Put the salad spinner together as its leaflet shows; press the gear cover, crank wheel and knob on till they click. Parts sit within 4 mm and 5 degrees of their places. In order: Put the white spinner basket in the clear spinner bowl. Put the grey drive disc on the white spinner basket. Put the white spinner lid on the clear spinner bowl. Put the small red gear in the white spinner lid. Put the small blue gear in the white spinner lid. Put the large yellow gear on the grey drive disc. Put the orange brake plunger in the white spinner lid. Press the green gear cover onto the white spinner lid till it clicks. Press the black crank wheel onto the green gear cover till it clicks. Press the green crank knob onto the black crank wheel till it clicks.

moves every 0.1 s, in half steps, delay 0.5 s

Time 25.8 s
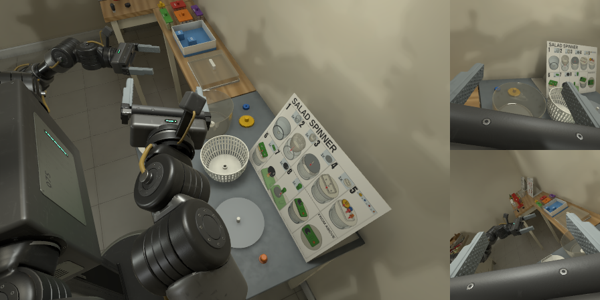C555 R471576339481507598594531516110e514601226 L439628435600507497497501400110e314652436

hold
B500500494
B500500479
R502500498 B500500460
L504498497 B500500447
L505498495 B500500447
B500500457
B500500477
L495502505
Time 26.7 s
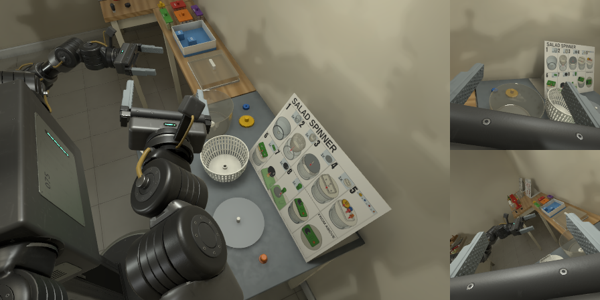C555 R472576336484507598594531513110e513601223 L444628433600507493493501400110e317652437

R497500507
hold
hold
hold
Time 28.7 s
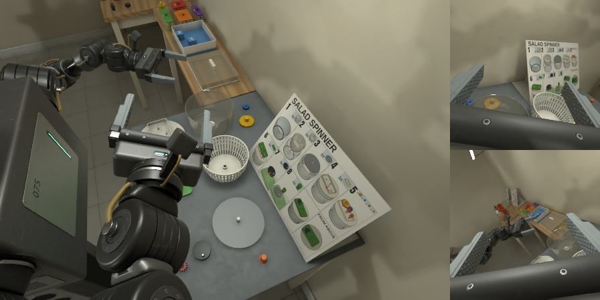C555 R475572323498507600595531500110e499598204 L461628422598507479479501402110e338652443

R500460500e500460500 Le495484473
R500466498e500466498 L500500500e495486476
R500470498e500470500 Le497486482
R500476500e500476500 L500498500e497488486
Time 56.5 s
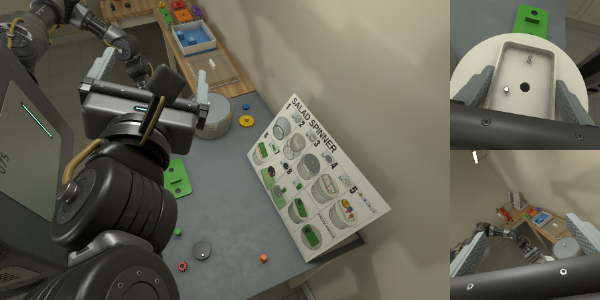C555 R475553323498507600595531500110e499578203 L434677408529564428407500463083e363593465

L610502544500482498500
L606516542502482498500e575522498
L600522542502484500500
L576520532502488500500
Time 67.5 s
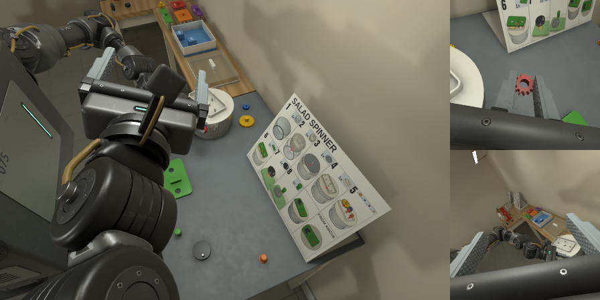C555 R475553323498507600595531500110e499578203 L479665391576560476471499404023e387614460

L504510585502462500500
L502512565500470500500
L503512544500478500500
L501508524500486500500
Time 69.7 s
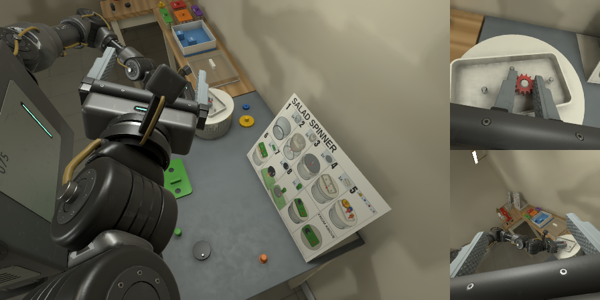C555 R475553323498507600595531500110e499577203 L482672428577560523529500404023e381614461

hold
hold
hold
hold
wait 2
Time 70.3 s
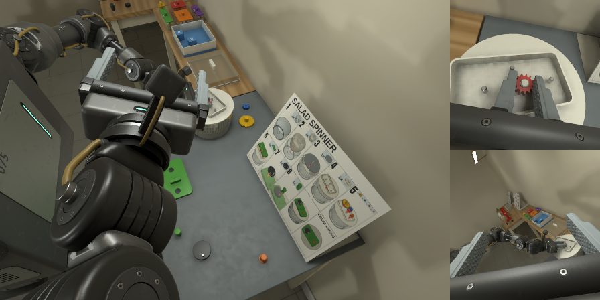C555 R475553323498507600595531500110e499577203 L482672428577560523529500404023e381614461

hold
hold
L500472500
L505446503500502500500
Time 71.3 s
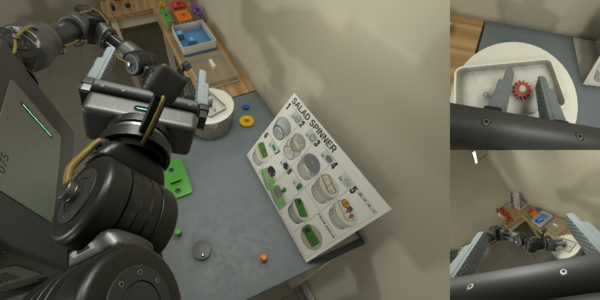C555 R475553323498507600595531500110e499577203 L483665429577560522527500404032e381611462

L553514541500538500500e538500497
L555514540500540500500e550502494
L552516539500540502500e559510489
L553516541500538500500e573506486
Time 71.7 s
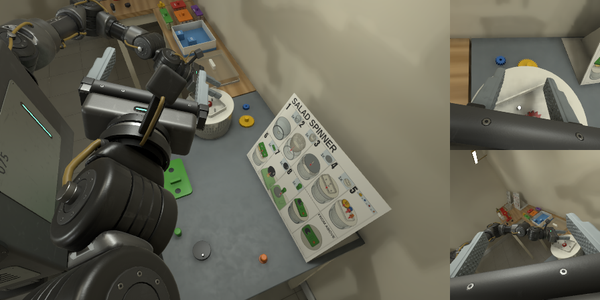C555 R475553323498507600595531500110e499577203 L493663436579561502503501400055e382606463

L551518541500538500500
L548518539500536500500
L536512530500528502500
L524508520500518502500
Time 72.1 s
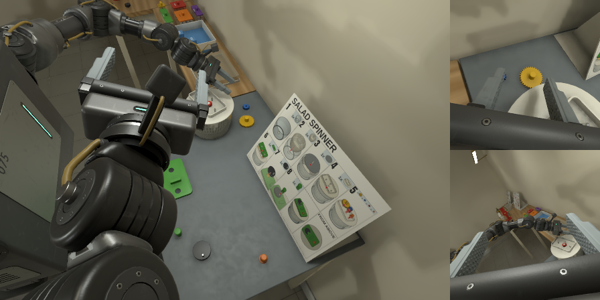C555 R475553323498507600595531500110e499577203 L504666444577561481475500403055e389605463

L510502510
hold
hold
hold
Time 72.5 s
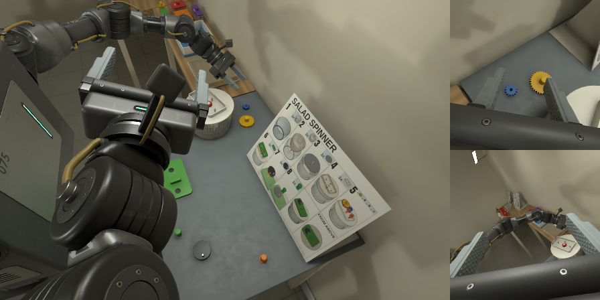C555 R475553323498507600595531500110e499577203 L514670452569561462451500413055e406606459

hold
R502504500 L502506500
R500516500e500516500 L500516500e500518500
R500532500e500534500 L500532500e500536500
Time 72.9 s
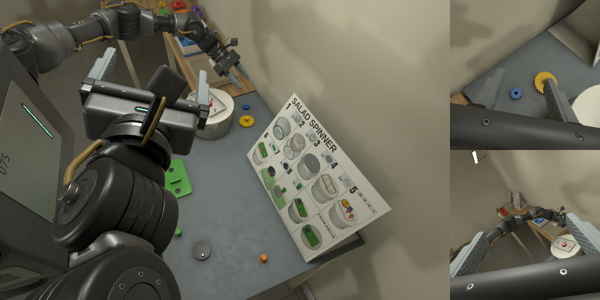C555 R475553323498507600595531500110e499578203 L516670454567562458447500415055e415605455

R500548500e500548500 L498548500e498550500
R500556500e500556498 L500556500e502552498
R500554500e500554498 L500556500e502550498
R500550498e500550500 L502548500e502548498
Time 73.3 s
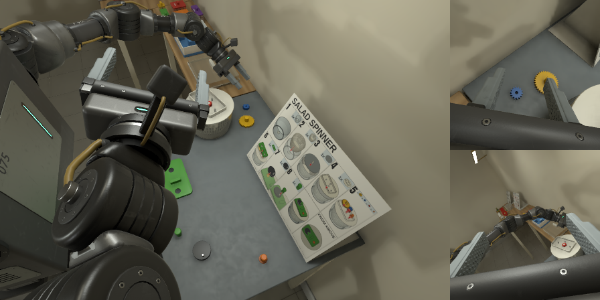C555 R475553323498507600595531500110e499578203 L516671454567562458447500415055e415605455

R500548498e500548500 L500546498e500546500
R498544500e500544500 L500544498e500544500
R498534500e500534502 L500534500e496538503
R500518500 Le496524503
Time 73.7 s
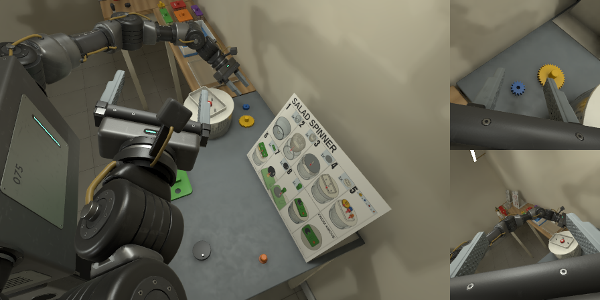C555 R475563323498507600595531500110e499586203 L516681454567562458447500415055e415614455

hold
L500498500
hold
R500500500
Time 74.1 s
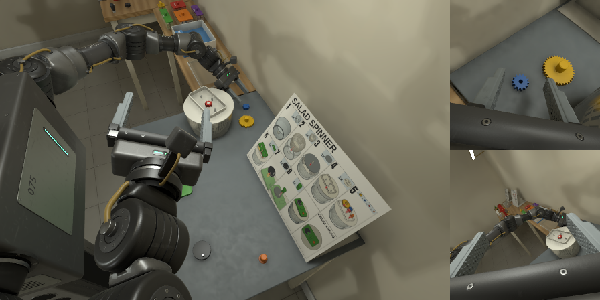C555 R475573323498507600595531500110e499596203 L516690454567562458447500415055e415623455

hold
L506508497500500500494
L518526488
L525540483500500498491
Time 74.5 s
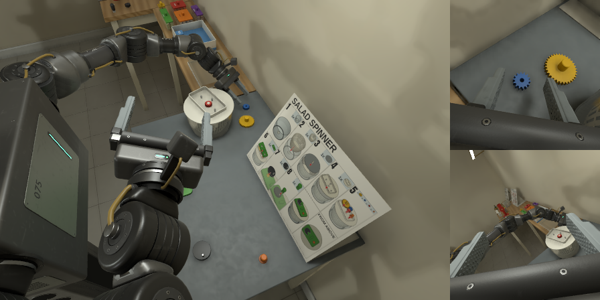C555 R475574323498507600595531500110e499599203 L516691454567562458447500415055e415626455

L522544486
L509536494500500500500
R498500500 L502518500
hold
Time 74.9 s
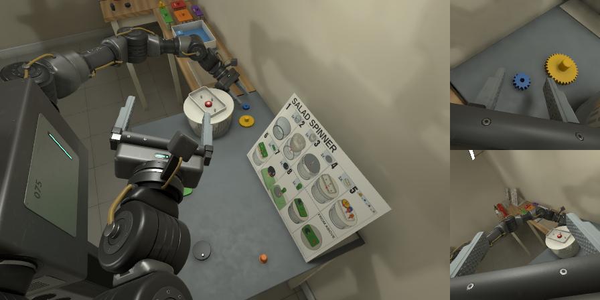C555 R475574323498507600595531500110e499599203 L517693454567562458447500415049e415627455

hold
L500500500500500500460
L502500500500500500460
L502500500500500500460
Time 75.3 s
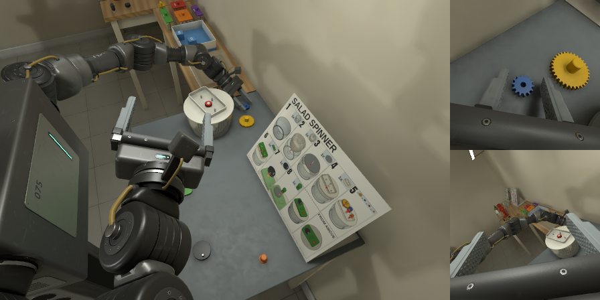C555 R476574323498507600595531500110e499599203 L520700451567561458447500415045e421631451

L500500500500500500470
hold
hold
hold
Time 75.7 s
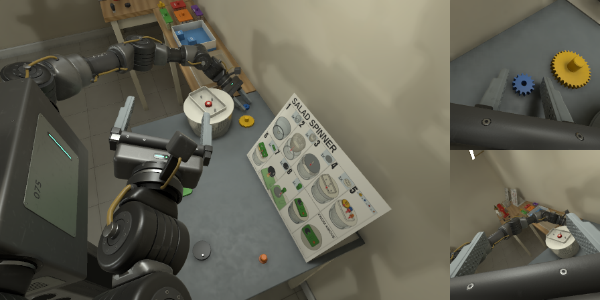C555 R475574323498507600595531500110e499599203 L520700452567561458447500415037e421632450

hold
L500468500
L498434498
L493400497502494500500
L486396492500488500500
L479406488500476500500
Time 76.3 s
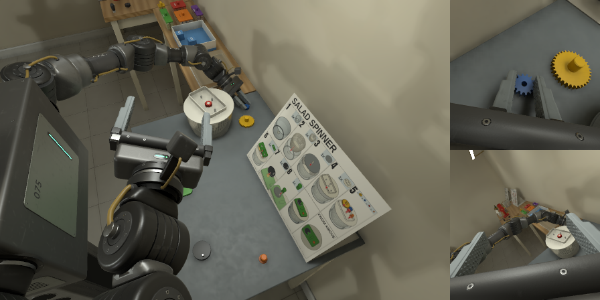C555 R475574323498507600595531500110e499599203 L520700452567561458447500415025e421632450

L470428483498466500500
L466446482500460500500
L464454483500458500500
L464460481500460498500
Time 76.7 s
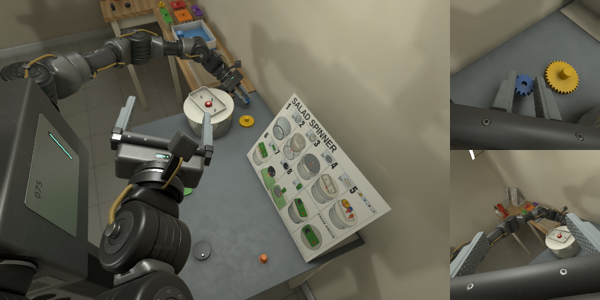C555 R476574323498507600595531500110e499599203 L520690451567562459448500415025e417626454

L462468481498460498500
L462474481500460500500
L462478483500458500500
L462482483500458500500
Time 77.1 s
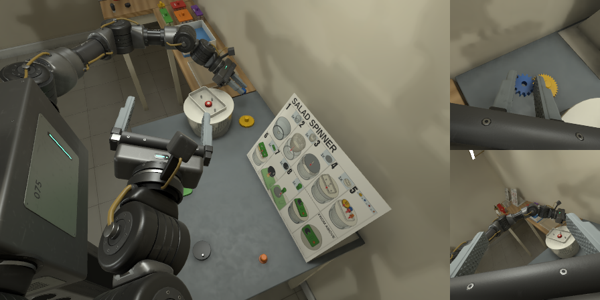C555 R475574323498507600595531500110e499599203 L515674449574562475468500405025e401621461

L462488481498458502500
L462490481500458502500
L460494481500458502500
L460500481500460502500
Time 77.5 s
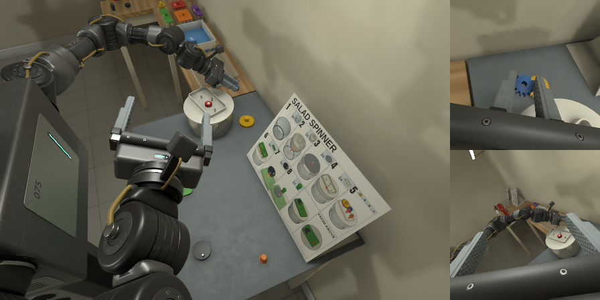C555 R475574323498507600595531500110e499599203 L507667445579561497496500400025e392619464

L462504483500460502500e588484483
L471506487500468502500e589476477
L484504489502476502500e584460480
L488508488500482502500e579428478
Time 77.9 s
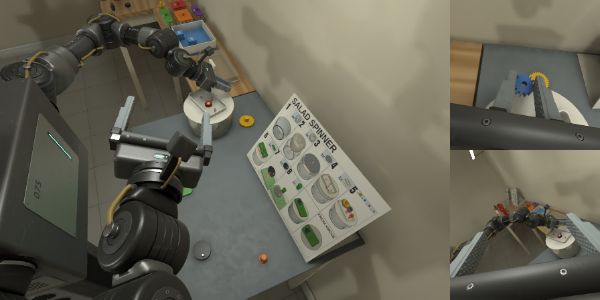C555 R475574323498507600595531500110e499599203 L499664442576561519525499403025e393618464

L486508491500484502500e582398472
L483508495500484502500e584386461
L481504498500482502500e590378442
L477508496501478504500e606382416
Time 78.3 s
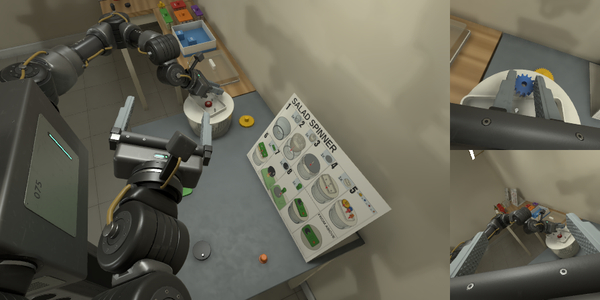C555 R475574323498507600595531500110e499599203 L491664438570561538548499412025e406616461

L480506500501480504500e593412413
L488502500502484502500e563444439
L494502501e534474465
L496502503
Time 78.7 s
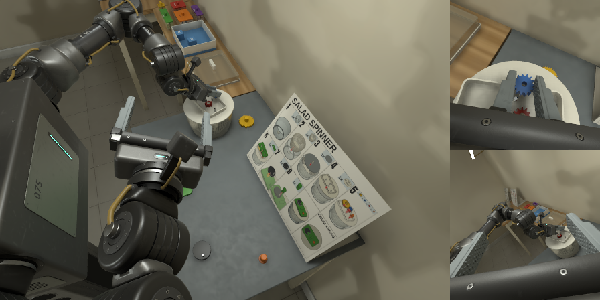C555 R475574323498507600595531500110e499599203 L489665436565561545558499418025e420599456

hold
hold
hold
hold
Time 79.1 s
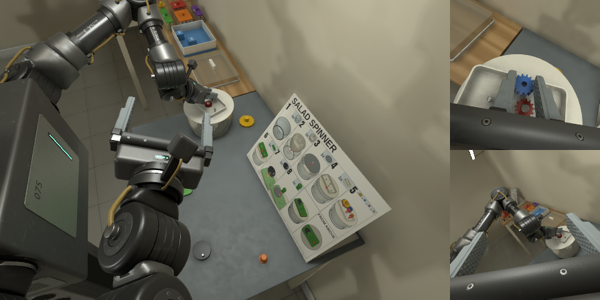C555 R476574322498507600595531500110e499599203 L485666435559561553567499426025e437582441

hold
L500506500
L500512498498500502500e508498490
L500516498e510494488
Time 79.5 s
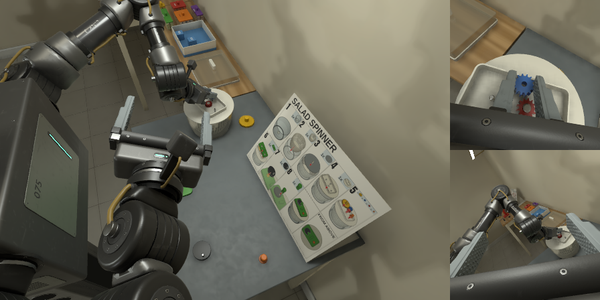C555 R475574323498507600595531500110e499599203 L485667436558561554568500427025e439580440

L502516498e513498485
L500518498500500500500
L498516500
L498510500
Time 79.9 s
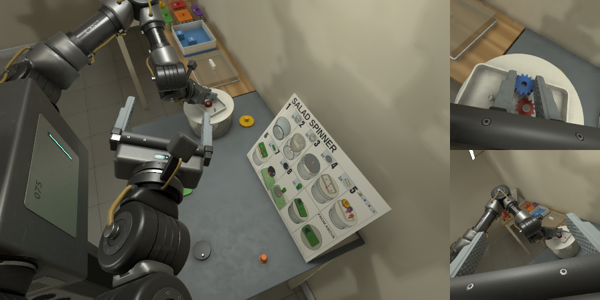C555 R475574323498507600595531500110e499599203 L485667435558561554568500427025e439581440

hold
L500502500
hold
hold
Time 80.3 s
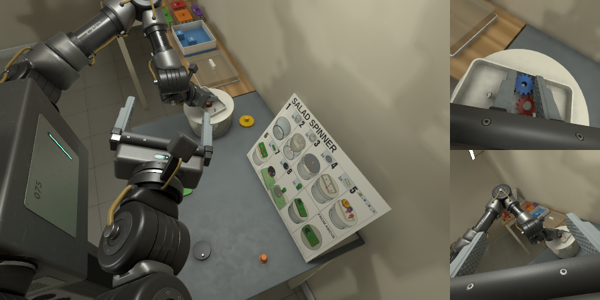C555 R475574323498507600595531500110e499598203 L485670435557562554568500427025e441581437

L500502500500500500510
L500502500500500500509
hold
hold
hold
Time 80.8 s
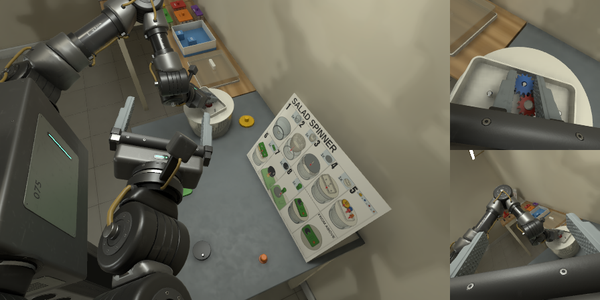C555 R475574323498507600595531500110e499599203 L485671435558562554568500427025e442582437

hold
hold
hold
L502470500500498500500
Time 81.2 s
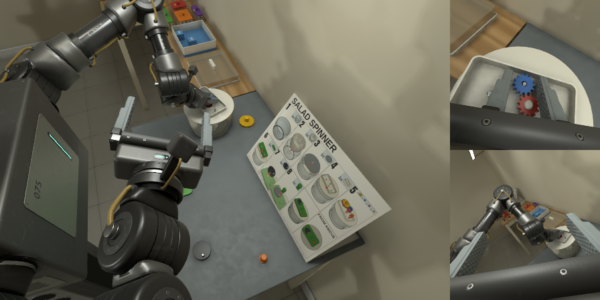C555 R475574323498507600595531500110e499599203 L485672435558561554568500427034e442582437

L506442499498496500500e490436482
L524434495498482502500e513420451
L541450492498468502512e538434425
L555466489498460502500e553454408
L559480490496458503500e552472412
L557492491496458503500e549496425
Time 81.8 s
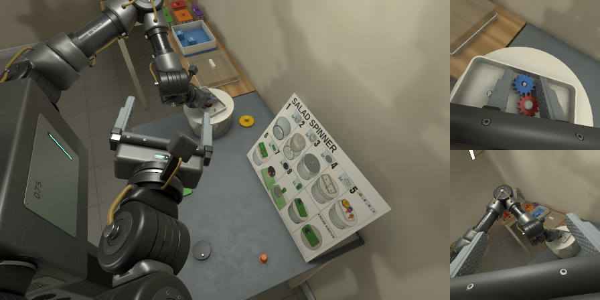C555 R475574323498507600595531500110e499599203 L485670435557562554568500427034e441581437

L553500490496460503500e546514434
L551508490496460503500
L553514490496460501500
L555530487496460501500
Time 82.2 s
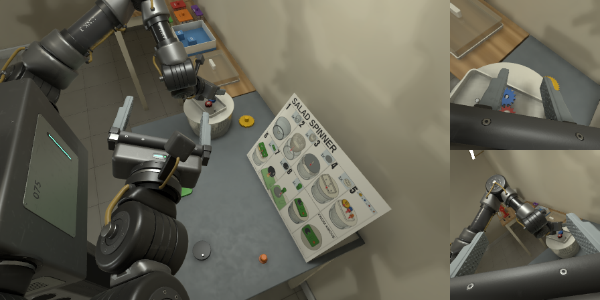C555 R475574323498507600595531500110e499599203 L492659434547563562580500440046e447567424

L552546486496460501500
L548566487498462500500
L545582489498466498500
L533596492498476498500
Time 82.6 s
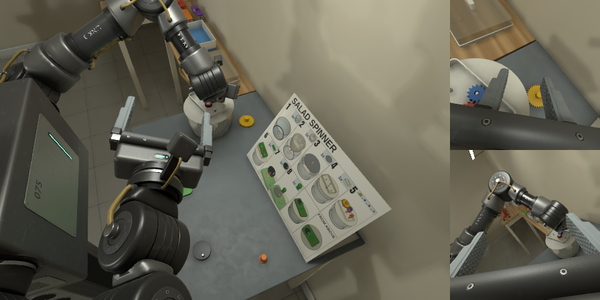C555 R475574323498507600595531500110e499599203 L503659432526565571594500465046e456569410

L522600496500486498500
L510580500500494500500
L504552501
L502522502502500498500
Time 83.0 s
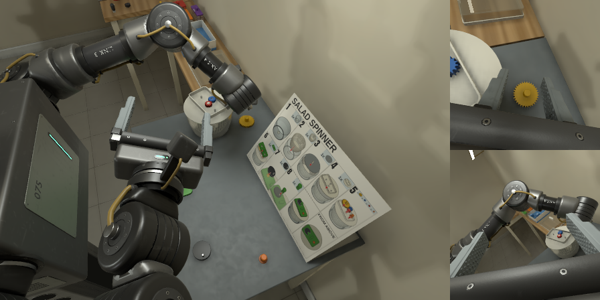C555 R475574323498507600595531500110e499599203 L513668429505568574600501493046e466584396

hold
hold
L500500502500500500500
hold
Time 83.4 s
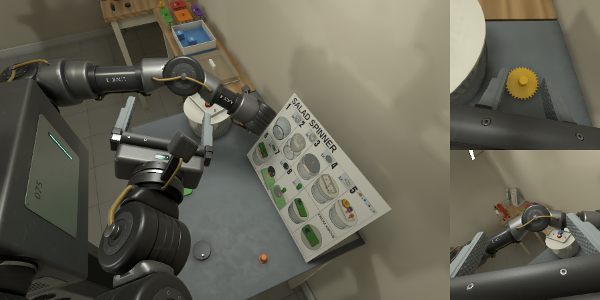C555 R476574323498507600595531500110e499599203 L518686428495569573600501506046e471608384

hold
L500516518500500500490
L498532533
L498544531
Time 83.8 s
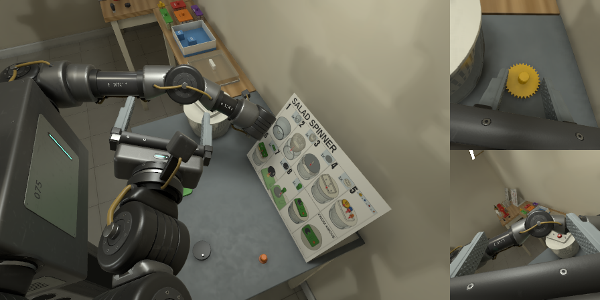C555 R475574323498507600595531500110e499599203 L518689428496568573600500506046e470611383

L501540514
L501526504
hold
hold
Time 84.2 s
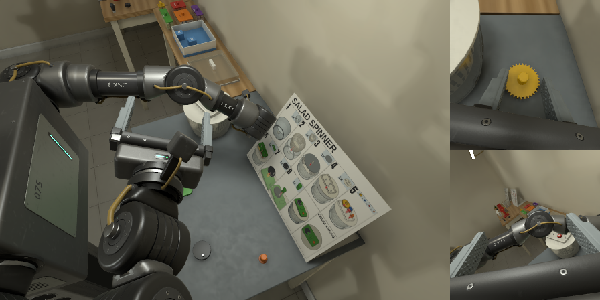C555 R475574323498507600595531500110e499599203 L519690429496568573600500506046e470612383

L500500498500500500464
hold
hold
hold
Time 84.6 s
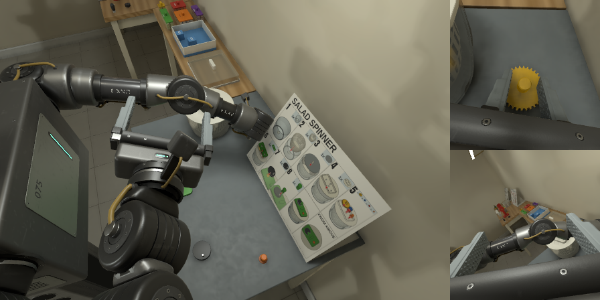C555 R475574323498507600595531500110e499599203 L518698433495568573600500506036e469621383

hold
hold
L498500502
hold
